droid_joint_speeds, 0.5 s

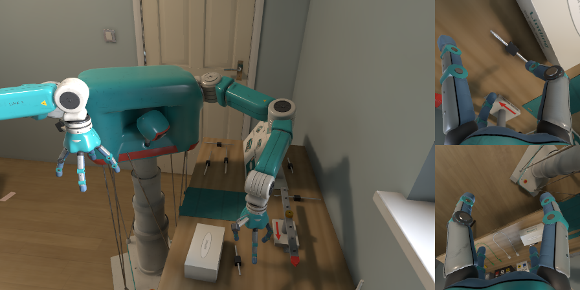R joints 90 66 -61 127 109 -95 4, 338 -199 331, -1 0 -100, 20 98 0, 126, tips 0 -73 123, 72 0 123, 0 72 123, -72 0 123. L joints 77 47 -89 82 -90 69 -65, 516 236 90, 0 1 -100, -42 -91 0, 72, tips 0 47 123, 94 0 111, 0 -38 123, -96 0 108. Torso joints 461. Base. Camera 1049 -148 780, -79 37 -49, 39 92 5

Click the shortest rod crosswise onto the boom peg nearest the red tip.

[0.00, 0.00, 0.00, 0.00, 0.00, 0.00, 0.00, 0.00, 0.000, 0.000, 0.000, 0.000, 0.000, 0.000, 0.000, 0.000, 0.000, 0.000, 0.000, 0.000, -0.05, -0.27, -0.02, -0.26, -0.04, -0.04, 0.17, 0.64, 0.000, -0.019, -0.002, 0.000, 0.000, 0.000, 0.000, 0.019, -0.005, 0.000, 0.000, 0.000, 0.000, 0.000, 0.000, 0.000]
